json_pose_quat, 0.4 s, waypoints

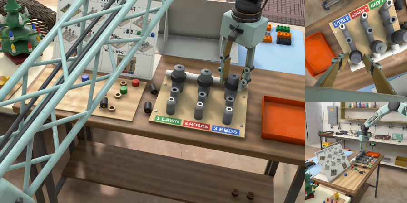R 708 -708 895, 0 0 -100, 85 53 0, 63. Base. Camera -273 -190 1662, 75 -18 -63, -21 -98 3
{"arm": {"position": [0.708, -0.708, 0.895], "rotation": [0.002, -0.484, -0.875, 0.000], "gripper": 0.063}, "base": [0.000, 0.000, 0.000]}

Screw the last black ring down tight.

{"arm": {"rotation": [0.002, -0.485, -0.875, 0.000], "gripper": 0.049}}
